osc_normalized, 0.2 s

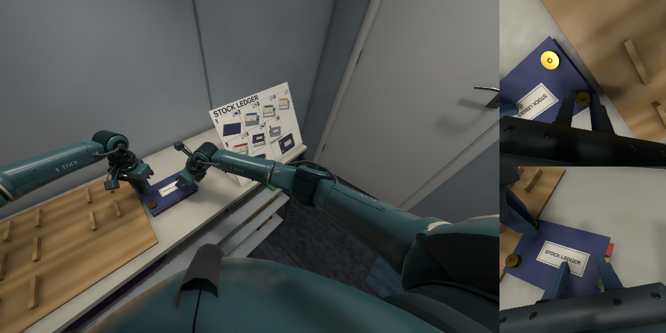R 570 144 42, 33 56 -76, 86 -50 0, 44. L 544 274 42, 0 1 -100, 35 94 1, 24. Base. Camera 109 -17 522, 70 -15 -70, -21 -98 0

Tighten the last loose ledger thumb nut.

[0.000, 0.000, 0.000, 0.000, 0.000, 0.000, 0.20, 0.000, 0.000, 0.000, -0.010, 0.002, -0.009, 0.84, 0.000, 0.000, 0.000]
